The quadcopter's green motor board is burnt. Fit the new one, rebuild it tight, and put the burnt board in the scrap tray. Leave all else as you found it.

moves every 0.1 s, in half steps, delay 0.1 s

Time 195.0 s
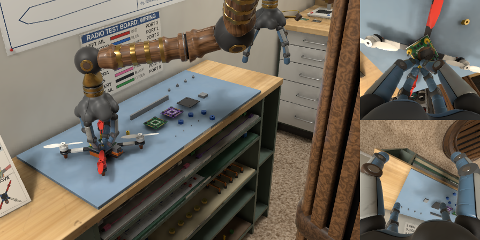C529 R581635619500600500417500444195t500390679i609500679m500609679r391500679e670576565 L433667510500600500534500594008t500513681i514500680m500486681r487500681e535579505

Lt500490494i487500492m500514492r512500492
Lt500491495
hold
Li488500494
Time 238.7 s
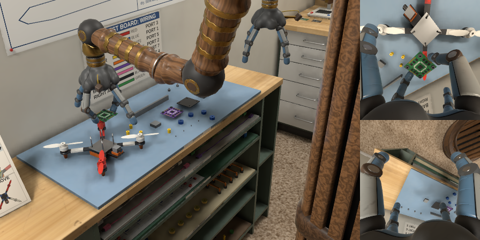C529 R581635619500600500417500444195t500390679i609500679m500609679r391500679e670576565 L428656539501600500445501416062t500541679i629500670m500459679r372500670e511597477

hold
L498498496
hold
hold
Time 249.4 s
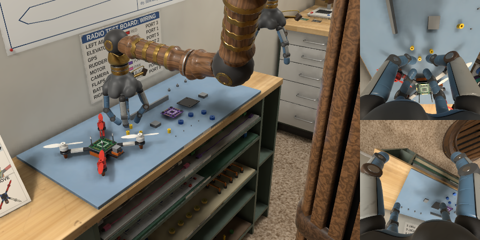C529 R581635619500600500417500444195t500390679i609500679m500609679r391500679e670576565 L447666546500600500600500510038t500533679i524500679m500476679r476500679e532594485

Lt500494501i499500500m500502500r501500500
Lt500499499i493500498m500508498r507500498
Lt500499500i498500500m500501500r501500500
Lt500498499i499500499m500501499
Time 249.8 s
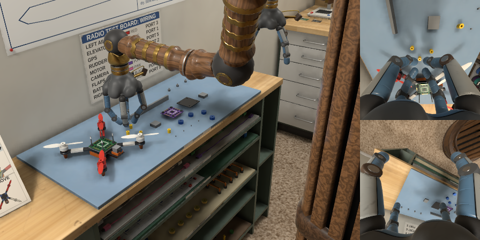C529 R581635619500600500417500444195t500390679i609500679m500609679r391500679e670576565 L447666546500600500600500510025t500525678i520500678m500481678r480500678e532594485

Lt500495499i497500498m500503498r503500498
Lt500499501i501500501m500498501r499500501
Lt500501500i501500500m500500501r501500500
Lt500498499i497500499m500503499r504500499
Lt500499500i500500501m500500499r501500500
Lt500496499i496500499m500504498r503500498
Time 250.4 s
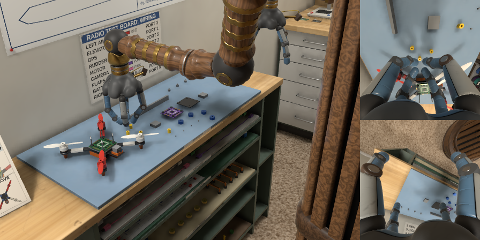C529 R581635619500600500417500444195t500390679i609500679m500609679r391500679e670576565 L447666546500600500600500510020t500522678i518500677m500483678r483500678e532594485

Lt500495498i493500497m500506497r506500497
Lt500500501i503500501m500497502r496500502
L500502498i505500502
L500508498r494500503
L500516498m500497501
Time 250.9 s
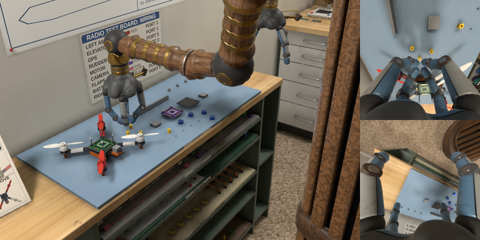C529 R581635619500600500417500444195t500390679i609500679m500609679r391500679e670576565 L447666546500600500600500510018t500520678i518500678m500482678r482500678e532594485

L500526498r499500500
L500534498
L500536498
L498530498t500495500i495500500m500505500r505500500
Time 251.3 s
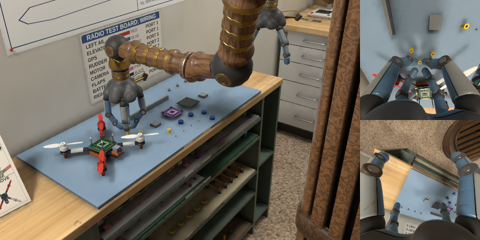C529 R581635619500600500417500444195t500390679i609500679m500609679r391500679e670576565 L448672547501600500600499510022t500521679i520500679m500480679r480500679e531595484

L500520498
L500510498t500495500i495500500m500505500r505500500
Lt500495500i495500500m500506500r506500500
Lt500495500i495500500m500506500r506500500
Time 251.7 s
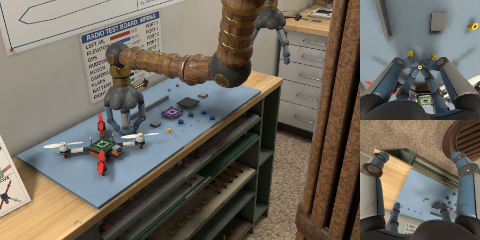C529 R581635619500600500417500444195t500390679i609500679m500609679r391500679e670576565 L447677547501600500600499510013t500516679i516500679m500484679r484500679e530595484

Lt500495500i494500500m500506500r506500500
Lt500498499i497500498m500504498r504500498
Lt500495496i492500494m500509494r508500494
Lt500492494i488500492m500513491r512500491
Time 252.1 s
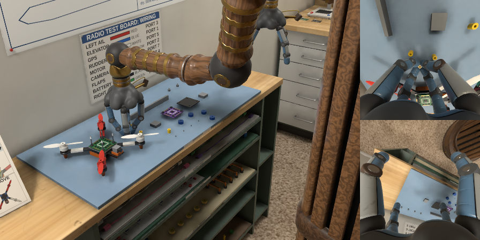C529 R581635619500600500417500444195t500390679i609500679m500609679r391500679e670576565 L447677547500600500600500510008t500513680i514500680m500486681r486500681e530595484

Lt500491495i487500493m500513492r513500492
Li488500493
hold
L500496496
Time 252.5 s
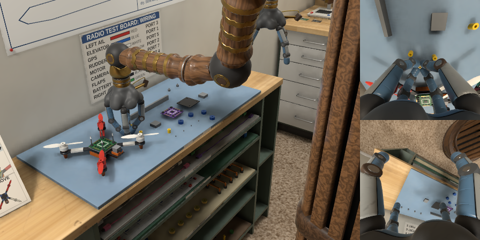C529 R581635619500600500417500444195t500390679i609500679m500609679r391500679e670576565 L447677547500600500600500510006t500513679i513500679m500487679r487500679e530595484

L500490496
L500486498
L500484498
L500482498
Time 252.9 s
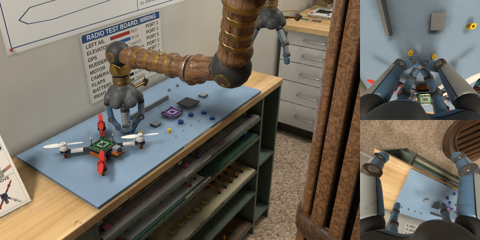C529 R581635619500600500417500444195t500390679i609500679m500609679r391500679e670576565 L447675547500600501600500510006t500513679i513500678m500487679r487500679e531595484

L498478496500498500500
L498474496500492500500
L499470494500480500500
L497466490500466500500
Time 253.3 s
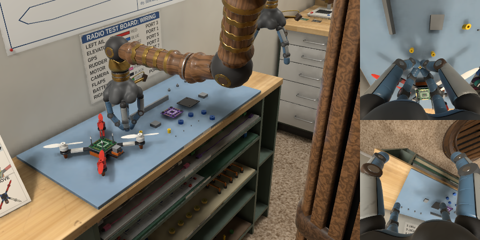C529 R581635619500600500417500444195t500390679i609500679m500609679r391500679e670576565 L447671546500600501599500512006t500513679i513500678m500487679r487500679e531595484

L496466482498448500500e514484525
L492466473498430500500e519480532
L493466467500414498500e521476534
L491468463500402498500e521472538
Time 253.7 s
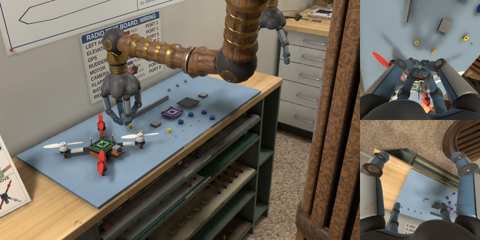C529 R581635619500600500417500444195t500390679i609500679m500609679r391500679e670576565 L446664543500600500587500549006t500513679i513500678m500487679r487500679e535593488

L488470461498396500500e520468544
L486476457498394500500
L486482455498394500500
L486490453498394498500
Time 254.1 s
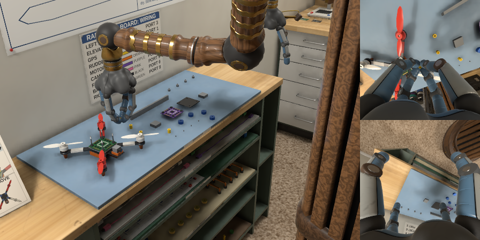C529 R581635619500600500417500444195t500390679i609500679m500609679r391500679e670576565 L444657535500600501528499596006t500513679i513500678m500487679r487500679e541587496

L486496453498400500500
L486498455498412500500t500491495i489501494
L488498461498430500500
L491500467498446500500
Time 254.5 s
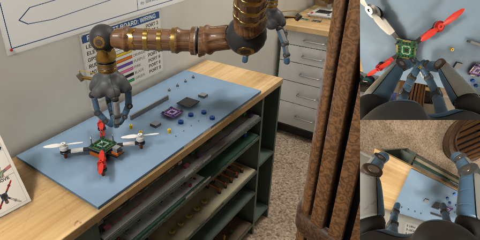C529 R581635619500600500417500444195t500390679i609500679m500609679r391500679e670576565 L441656526500600501455499589006t500513679i513500678m500487679r487500679e543579504

L492502475498464500500
L495502486498482500500
L497500492498494500500
L499500494
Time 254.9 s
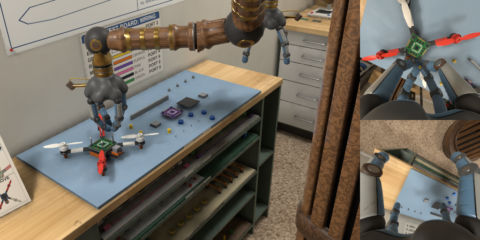C529 R581635619500600500417500444195t500390679i609500679m500609679r391500679e670576565 L439657521501600501431500572006t500513679i513500679m500487679r487500679e542576508

hold
hold
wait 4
L500502498
L500504498
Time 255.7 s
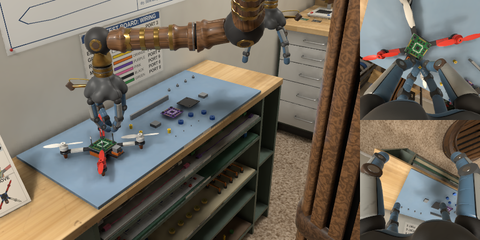C529 R581635619500600500417500444195t500390679i609500679m500609679r391500679e670576565 L439657520501600500431501572006t500513679i513500679m500487679r487500679e542576508

L498508496
L498510496
L498510498i489500494m501512493r511500494
L500508498
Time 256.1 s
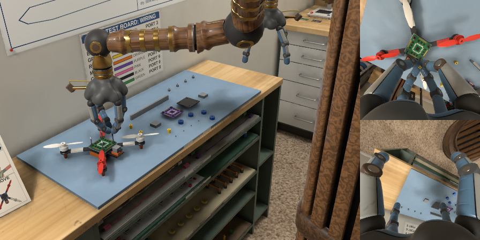C529 R581635619500600500417500444195t500390679i609500679m500609679r391500679e670576565 L439659520501600500431501572006t500513679i513500679m500487679r487500679e541576507

L500506498
hold
hold
hold
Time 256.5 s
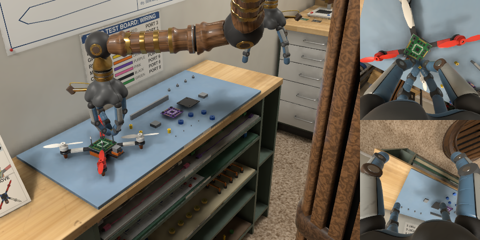C529 R581635619500600500417500444195t500390679i609500679m500609679r391500679e670576565 L439660520501600500431501572006t500513679i513500679m500487679r487500679e541577507

L500504496
L500508496
L500516498
L500522498
L498524496
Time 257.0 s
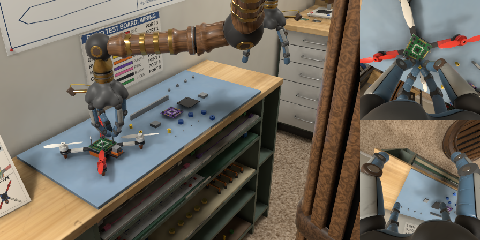C529 R581635619500600500417500444195t500390679i609500679m500609679r391500679e670576565 L439662520501600500431501572006t500513679i513500679m500487679r487500679e541577506

L498522496t500493496i492500496m500509495r509500496
L500518496t500498499i497500499m500503499r503500499
L500510498t500501500i501500500m500499500r499500500
L500504498t500501500m500499500
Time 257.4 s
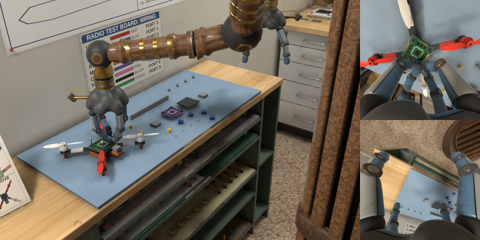C529 R581635619500600500417500444195t500390679i609500679m500609679r391500679e670576565 L439667520501600500431501572007t500513679i514500679m500486680r487500679e540578505

Lt500502499i502500499m500498499r498500499
Lt500502499i502500499m500498499r498500499
Lt500505500i505500500m500495500r495500500
Lm500496500r496500500
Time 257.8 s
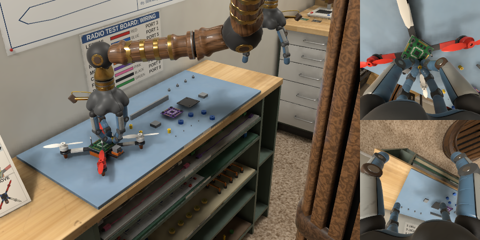C529 R581635619500600500417500444195t500390679i609500679m500609679r391500679e670576565 L439668520501600500431501572011t500515679i515500678m500485679r485500679e540578505

hold
Li501500500
L500494496
L500488496
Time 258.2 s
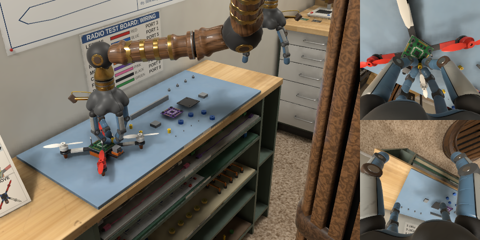C529 R581635619500600500417500444195t500390679i609500679m500609679r391500679e670576565 L439667520501600500431501572019t500520679i519500679m500481679r481500679e540578505

L500480498
L498470498t500501500i502500500m500498500r498500500
L498456498
L506452505500502500500
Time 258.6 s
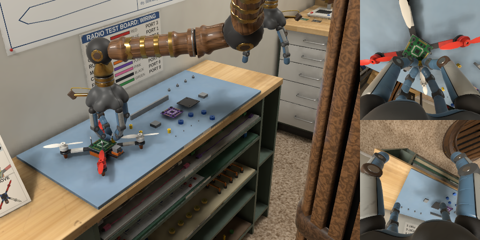C529 R581635619500600500417500444195t500390679i609500679m500609679r391500679e670576565 L439663520500600500431500572020t500520679i519500679m500481679r481500679e541577506

L522462526500508500500
L536480548500516500500
L548498563500528500500
L554516569500538500500
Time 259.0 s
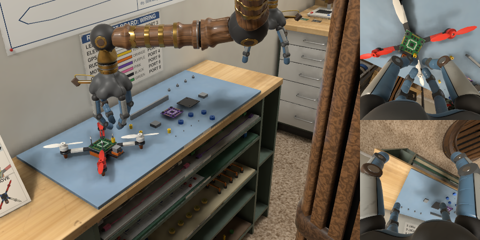C529 R581635619500600500417500444195t500390679i609500679m500609679r391500679e670576565 L444656526500600500436500577022t500520679i521500679m500479679r479500679e546575508

L552528567500546500500
L545534556500546500500
L534536541502540498500
L523530528502530498500
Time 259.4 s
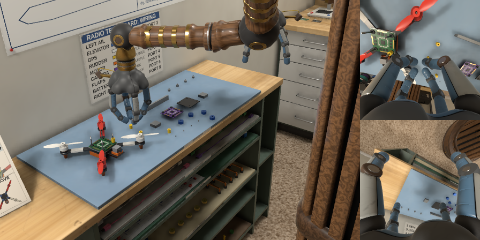C529 R581635619500600500417500444195t500390679i609500679m500609679r391500679e670576565 L455661541500600499463501593022t500521679i521500679m500479679r479500679e552577504

L514520517502518500500
L509510511502510500500
hold
hold
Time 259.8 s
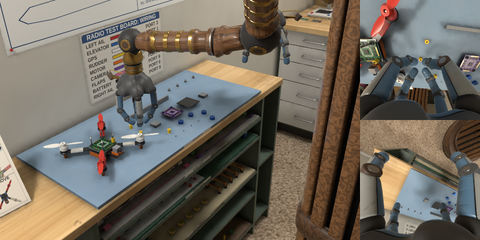C529 R581635619500600500417500444195t500390679i609500679m500609679r391500679e670576565 L459666546500600500479500598022t500521679i521500679m500479679r479500679e552579502

hold
hold
hold
L500504496
L500512496
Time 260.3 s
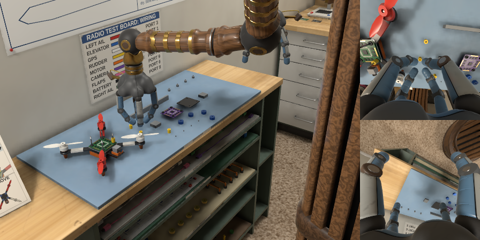C529 R581635619500600500417500444195t500390679i609500679m500609679r391500679e670576565 L459666546500600500479500598022t500521679i521500679m500479679r479500679e552580502

L500522498
L500532498
L500536496
L500534496t500497500i498500500m500503500r502500500
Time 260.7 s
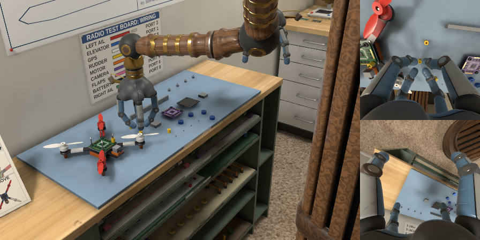C529 R581635619500600500417500444195t500390679i609500679m500609679r391500679e670576565 L459671546500600500479500598022t500521679i521500679m500479679r479500679e551581501

L500524498t500494500i495500500m500505500r505500500
L502514496
L500506496t500494500i495500500m500505500r505500500
Lt500494500i495500500m500505500r505500500
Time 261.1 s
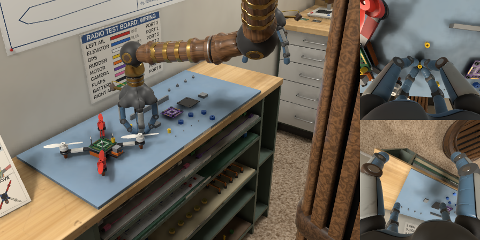C529 R581635619500600500417500444195t500390679i609500679m500609679r391500679e670576565 L459677546501600500479500598014t500516679i518500679m500483679r482500679e549582500

Lt500494500i495500500m500505500r505500500
Lt500500499i494500500m500501499r505500500
Lt500496498i497500499m500504498r502500499
Lt500493496i493500496m500509495r507500496
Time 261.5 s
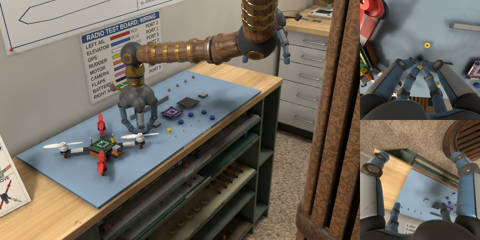C529 R581635619500600500417500444195t500390679i609500679m500609679r391500679e670576565 L459677546500600500479500598009t500513680i514500680m500485680r486500680e549582500

Lt500490495i490500493m500513493r511500493
Lt500489494i487500492m500515492r513500492
Lt500490495
L500494498i488499493
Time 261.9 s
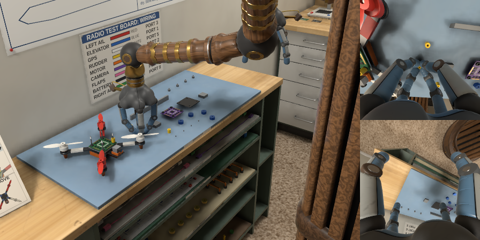C529 R581635619500600500417500444195t500390679i609500679m500609679r391500679e670576565 L459677546500600500479500598006t500511679i513500679m500485679r487500679e549582499

L500490498m499514493r512501493
L500484498
L500478496
L499460494500504500500
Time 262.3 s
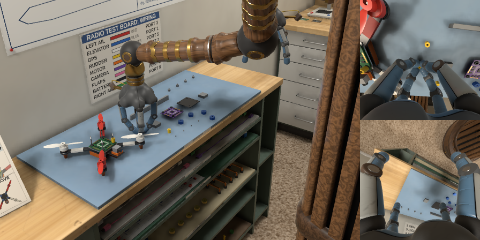C529 R581635619500600500417500444195t500390679i609500679m500609679r391500679e670576565 L459675546500600500479500598006t500511680i513500679m500485680r487500679e550581500

L493444489500508500500
L482438474500512500500
L468442455500518500500
L456452438500526498500
